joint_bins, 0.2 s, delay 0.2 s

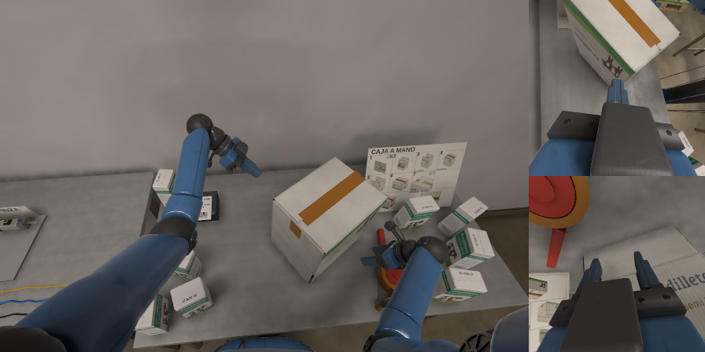R joints 40 3 88 27 -93 106, 424 -370 125, 26 37 -89, -59 79 15, 60. L joints -3 39 66 50 -110 -80, 609 29 359, -21 -71 -67, -98 20 9, 0. Torso joints 836. Base. Head 0 52. Camera 109 6 975, 62 0 -78, 0 -100 0

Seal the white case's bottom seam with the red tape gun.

129 128 128 128 128 127 163 127 128 129 128 128 129 1 128 130 130 127 128 128
